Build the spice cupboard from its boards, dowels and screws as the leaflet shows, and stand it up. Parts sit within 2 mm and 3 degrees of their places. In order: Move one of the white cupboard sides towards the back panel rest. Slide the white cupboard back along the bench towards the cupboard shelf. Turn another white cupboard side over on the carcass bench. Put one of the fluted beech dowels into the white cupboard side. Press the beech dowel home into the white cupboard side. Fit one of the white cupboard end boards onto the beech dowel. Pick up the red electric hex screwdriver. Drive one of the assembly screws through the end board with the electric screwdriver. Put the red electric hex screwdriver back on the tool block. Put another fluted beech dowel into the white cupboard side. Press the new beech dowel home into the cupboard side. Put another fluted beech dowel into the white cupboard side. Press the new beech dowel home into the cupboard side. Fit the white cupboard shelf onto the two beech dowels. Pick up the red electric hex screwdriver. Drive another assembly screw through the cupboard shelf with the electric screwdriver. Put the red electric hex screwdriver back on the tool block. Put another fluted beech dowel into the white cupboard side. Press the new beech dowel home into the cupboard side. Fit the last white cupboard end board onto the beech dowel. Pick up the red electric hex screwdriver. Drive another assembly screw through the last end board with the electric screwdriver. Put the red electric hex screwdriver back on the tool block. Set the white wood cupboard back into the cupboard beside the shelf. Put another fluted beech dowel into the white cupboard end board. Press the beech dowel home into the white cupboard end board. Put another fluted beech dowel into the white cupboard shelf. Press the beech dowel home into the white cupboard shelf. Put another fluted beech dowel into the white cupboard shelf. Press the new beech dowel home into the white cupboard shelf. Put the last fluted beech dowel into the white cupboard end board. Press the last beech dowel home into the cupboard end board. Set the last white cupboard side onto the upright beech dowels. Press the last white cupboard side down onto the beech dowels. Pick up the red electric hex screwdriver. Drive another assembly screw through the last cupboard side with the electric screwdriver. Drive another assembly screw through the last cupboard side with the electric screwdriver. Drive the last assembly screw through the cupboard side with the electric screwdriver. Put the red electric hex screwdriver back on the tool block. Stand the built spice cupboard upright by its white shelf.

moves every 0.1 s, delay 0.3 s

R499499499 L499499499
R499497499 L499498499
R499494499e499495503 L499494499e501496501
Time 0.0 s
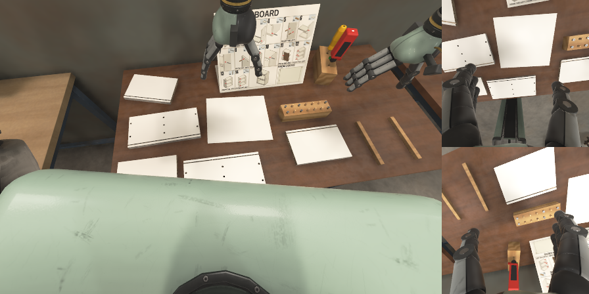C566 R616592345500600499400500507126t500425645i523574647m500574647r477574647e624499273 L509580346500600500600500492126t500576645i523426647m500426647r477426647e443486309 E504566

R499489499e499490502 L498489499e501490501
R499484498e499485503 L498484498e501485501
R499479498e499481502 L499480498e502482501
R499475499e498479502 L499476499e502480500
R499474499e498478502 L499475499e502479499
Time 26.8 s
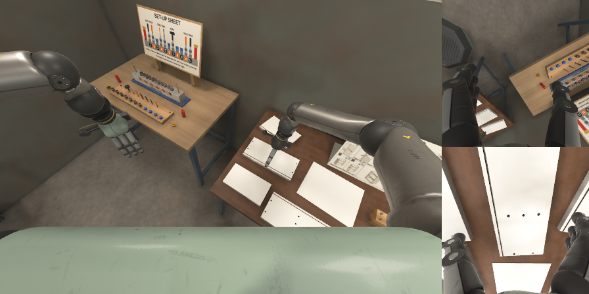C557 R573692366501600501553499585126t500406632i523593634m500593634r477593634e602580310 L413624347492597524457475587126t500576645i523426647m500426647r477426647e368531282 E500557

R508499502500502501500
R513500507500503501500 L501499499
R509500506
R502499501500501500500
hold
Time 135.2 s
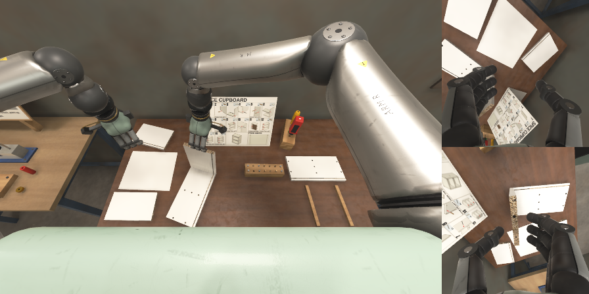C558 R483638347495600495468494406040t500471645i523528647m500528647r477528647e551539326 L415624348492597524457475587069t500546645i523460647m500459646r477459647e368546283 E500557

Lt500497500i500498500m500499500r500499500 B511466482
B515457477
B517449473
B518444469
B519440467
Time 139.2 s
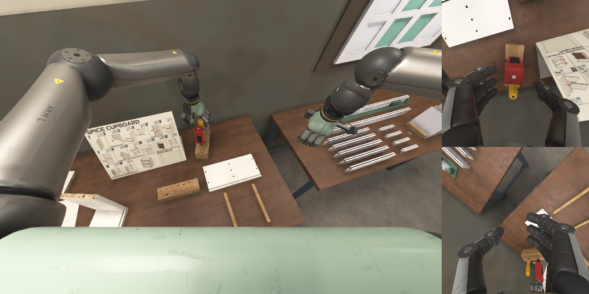C558 R585624347507597523457524413040t500471645i523528647m500528647r477528647e632532285 L473649382501600500400501503063t500541645i523461647m500461646r477461646e430549327 E500557

hold
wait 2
R498499499
R497499499 L497499498
hold
hold
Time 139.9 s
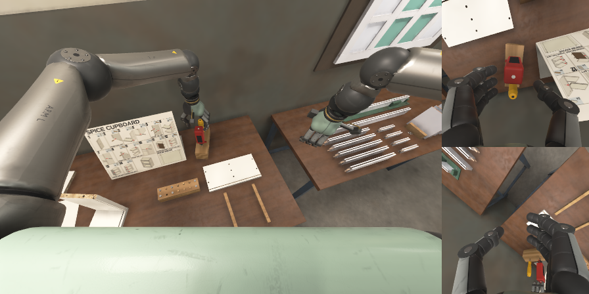C558 R587624347508597524457525413040t500471645i523528647m500528647r477528647e634532283 L473649382501600500400501503063t500541645i523461647m500461646r477461646e430549326 E500557

hold
hold
L502506502
L504514506501500499500
L504523505
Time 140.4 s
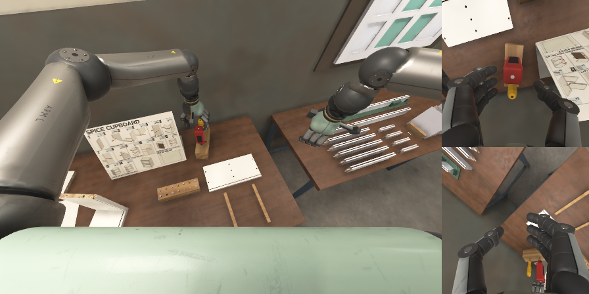C558 R587624347508597524457525413040t500471645i523528647m500528647r477528647e634532284 L472649382501600500400501503063t500541645i523461647m500461646r477461646e430549326 E500557

L501529502
L499533499
L499534498
L499533498
L499530498
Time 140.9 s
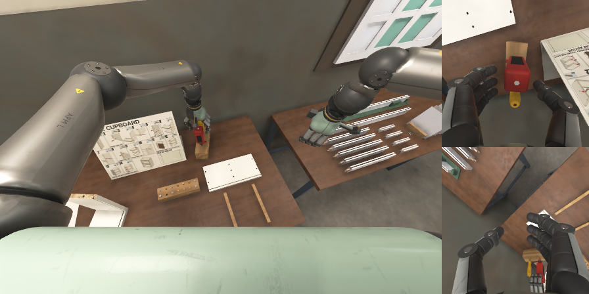C558 R586624347508597524457525413040t500471645i523528647m500528647r477528647e633532283 L474660384501600500400501503063t500541645i523461647m500461646r477461646e435556327 E500557

L498523498
L499515499
L498507499
L499502498
hold
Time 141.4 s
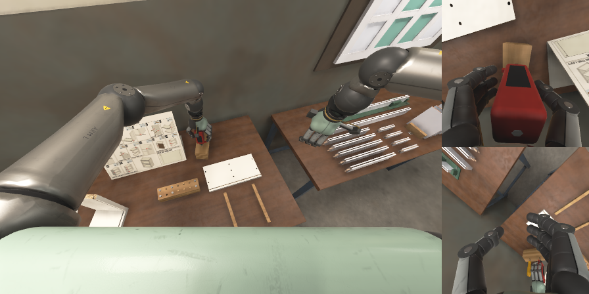C558 R586624347508597524457525413040t500471645i523528647m500528647r477528647e633532283 L474676384502600500400502503063t500541645i523461647m500461646r477461646e442568325 E500557

hold
Lt500497500i500503500m500503500r500503500
Lt500495500i500505500m500505500r500505500
hold
Lt500495500i500505500m500505500r500505500
Lt500495500i500505500m500505500r500505500
Lt500495500i500505500m500505500r500505500
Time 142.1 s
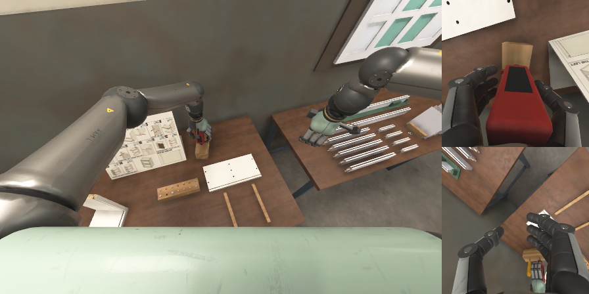C558 R586624347508597524457525413040t500471645i523528647m500528647r477528647e633532284 L474677384502600500400502503058t500539645i523463647m500463646r477464646e443569325 E500557

Lt500495500i500505500m500505500r500505500
Lt500495500i500505500m500505500r500505500
Lt500495500i500505500m500505500r500505500
Lt500495500i500505500m500505500r500505500
Lt500499500i500505500m500505500r500505500
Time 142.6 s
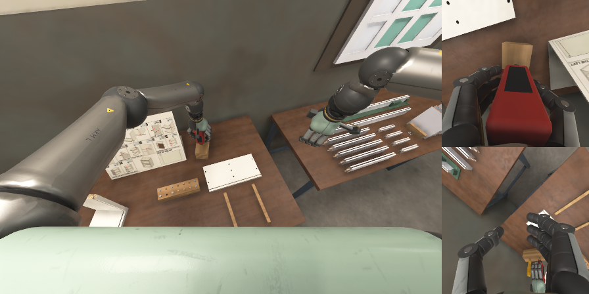C558 R586624347508597524457525413040t500471645i523528647m500528647r477528647e633532284 L474677384502600500400502503046t500533645i523469647m500469646r477469647e443569325 E500557

Li500500499m500499500r500505500
Lm500499500r500505500
Li500499500r500505500
Lr500505500
Lr500505500
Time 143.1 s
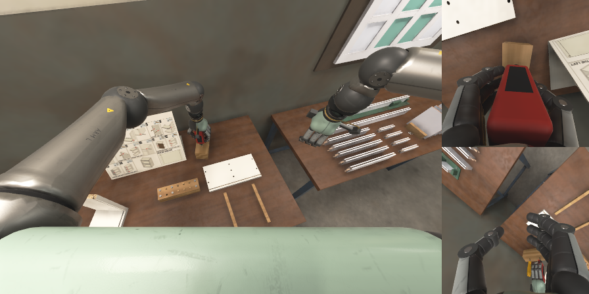C558 R586624347508597524457525413040t500471645i523528647m500528647r477528647e633532284 L474677384502600500400502503040t500531645i523473647m500473647r477477646e443569325 E500557

Lr500505500
Lr500505500
Lr500505500
Lr500505500
Lr500505500
